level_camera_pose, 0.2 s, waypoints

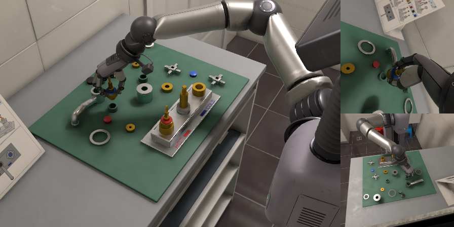R -150 736 814, 0 100 0, -99 0 -14, 24, tips 13 21 104, 20 57 105, 4 58 105, -8 36 47. Camera 815, 1 71 70, 100 -1 0
R463684453500600500401500486024t500500500i500500500m500500500r500500500

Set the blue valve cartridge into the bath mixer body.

R472682456500600500401500487010t501518495i499491498m501491497r500499501
